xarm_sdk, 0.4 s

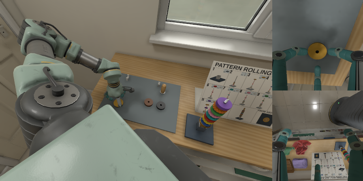R 385 -400 465, 0 0 -100, 0 100 0, 142, tips 0 -82 147, 71 41 147, -71 41 147. L 275 446 42, 0 -1 -100, -36 -93 1, 58, tips 0 37 138, 32 -18 138, -32 -18 138. Base. Head 48 52. Camera 74 56 694, 40 45 -79, 74 -67 0
right.set_servo_cartesian([385.2, -399.6, 464.9, 179.9, 0.0, 179.9])
right.set_gripper_position(850)
right.move_thumb(0.0, -81.8, 146.7)
right.move_index(70.7, 40.8, 146.7)
right.move_middle(-70.7, 40.8, 146.7)
left.set_servo_cartesian([275.3, 445.6, 42.2, 179.6, 0.0, -21.0])
left.set_gripper_position(344)
left.move_thumb(0.0, 36.7, 138.1)
left.move_index(31.8, -18.2, 137.6)
left.move_middle(-31.9, -18.4, 138.3)
base.move(0.0, 0.0, 0.0)
head.move(48.1, 52.5)

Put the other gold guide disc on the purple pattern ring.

right.set_servo_cartesian([385.4, -399.5, 464.9, 179.9, 0.0, 179.9])
left.set_servo_cartesian([275.7, 445.1, 29.0, 180.1, -0.2, -21.0])
left.set_gripper_position(347)
left.move_index(32.1, -18.4, 138.2)
left.move_middle(-32.0, -18.5, 138.2)
base.move(0.0, -0.2, 0.0)
